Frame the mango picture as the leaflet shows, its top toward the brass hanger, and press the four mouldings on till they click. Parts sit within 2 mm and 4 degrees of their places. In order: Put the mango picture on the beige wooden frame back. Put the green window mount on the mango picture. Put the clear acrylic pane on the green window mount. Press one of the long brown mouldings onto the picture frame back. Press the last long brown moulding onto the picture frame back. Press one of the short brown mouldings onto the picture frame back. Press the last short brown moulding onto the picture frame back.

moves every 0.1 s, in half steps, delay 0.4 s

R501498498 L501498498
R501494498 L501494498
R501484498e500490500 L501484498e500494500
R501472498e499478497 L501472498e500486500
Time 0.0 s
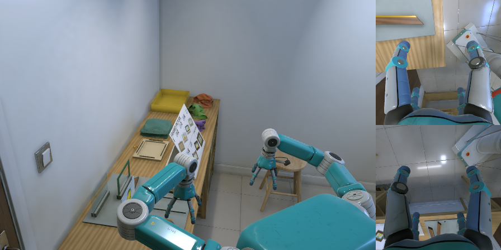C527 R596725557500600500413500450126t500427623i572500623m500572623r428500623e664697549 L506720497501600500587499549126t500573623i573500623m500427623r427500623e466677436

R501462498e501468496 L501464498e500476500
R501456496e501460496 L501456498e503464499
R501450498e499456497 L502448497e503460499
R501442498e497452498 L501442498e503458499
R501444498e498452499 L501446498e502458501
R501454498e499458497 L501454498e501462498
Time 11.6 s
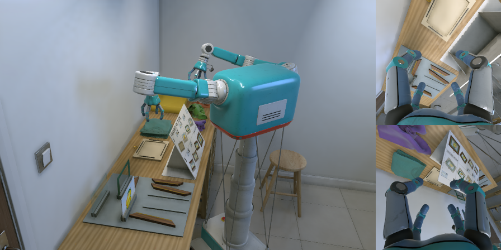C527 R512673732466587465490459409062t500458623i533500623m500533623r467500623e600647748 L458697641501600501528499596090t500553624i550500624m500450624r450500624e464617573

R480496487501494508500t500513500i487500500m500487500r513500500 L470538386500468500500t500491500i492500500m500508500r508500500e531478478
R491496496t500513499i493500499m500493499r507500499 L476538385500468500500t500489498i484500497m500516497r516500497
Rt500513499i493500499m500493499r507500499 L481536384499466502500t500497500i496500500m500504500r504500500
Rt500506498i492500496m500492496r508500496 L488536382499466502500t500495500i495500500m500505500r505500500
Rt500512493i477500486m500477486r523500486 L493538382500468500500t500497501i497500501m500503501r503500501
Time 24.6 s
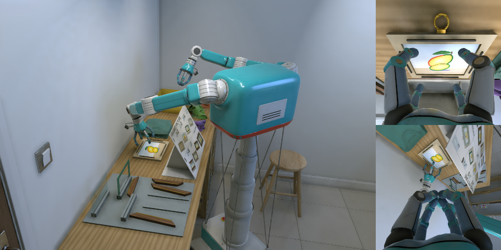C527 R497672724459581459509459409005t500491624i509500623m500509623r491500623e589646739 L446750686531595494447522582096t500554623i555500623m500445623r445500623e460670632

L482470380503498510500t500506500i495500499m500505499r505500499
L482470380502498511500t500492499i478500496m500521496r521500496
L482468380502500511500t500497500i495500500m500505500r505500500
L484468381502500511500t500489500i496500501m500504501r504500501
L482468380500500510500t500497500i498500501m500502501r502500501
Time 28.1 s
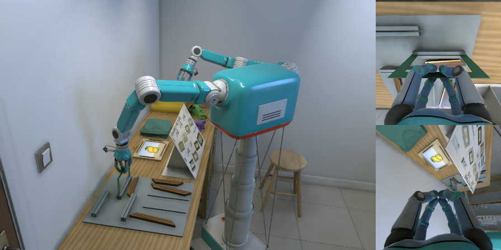C527 R497672724459581459509459409005t500491624i509500623m500509623r491500623e589646739 L430741590500600500441500581006t500509624i511500623m500489624r489500623e464626570

Lt500478486i473500479m500528479r528500479
Lt500469475i463500461m500539461r539500461
L500488500t500468471i461500456m500540455r540500456
L500470500t500469472i462500458m500539457r539500457
L504446505r538500458
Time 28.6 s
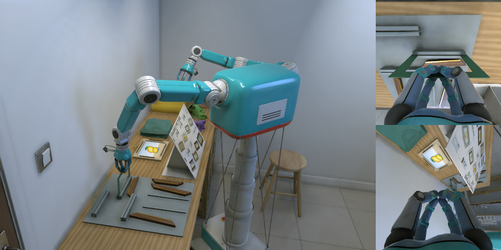C527 R497672724459581459509459409005t500491624i509500623m500509623r491500623e589646739 L430741590500600500441500581000t500506623i507500623m500493623r493500623e464625570

L510424517
L519430544
L535462581498500499500
L544488605
L547500612497500500500
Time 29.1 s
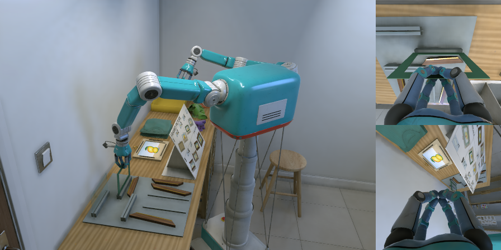C527 R497672724459581459509459409005t500491624i509500623m500509623r491500623e589646739 L431731591500600500441500581000t500506622i506500622m500494622r494500622e467617570

L547502615
L548502613
L549502611500500500500e468566533
L547504612
L545502613499502502500
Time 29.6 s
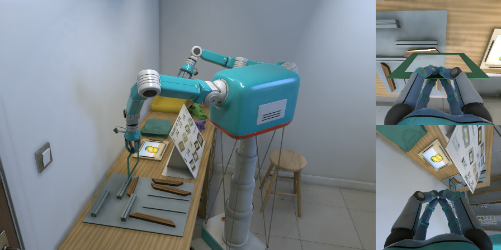C527 R497672724459581459509459409005t500491624i509500623m500509623r491500623e589646739 L442726618500600498442502581000t500506622i506500622m500494622r494500622e464622572

L549502611
L549502611
L549504611500500500500
L548504610
L547502607
